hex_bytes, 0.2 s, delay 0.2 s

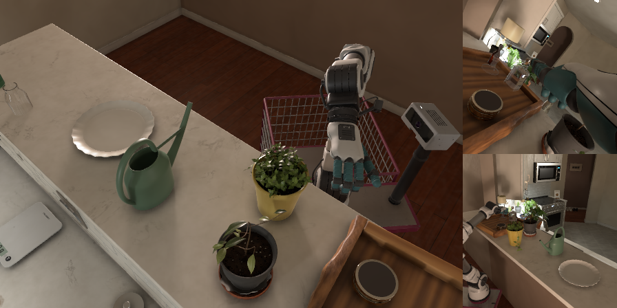R 243 643 467, -5 90 -43, -10 -43 -90, 0, tips 63 96 80, 23 72 100, 5 76 106, -13 71 100. Camera 840, 0 75 66, 100 0 0

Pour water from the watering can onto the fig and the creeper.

7259506B16B37BE8F9FFF8237EB80380180E81880080980D7FD804816
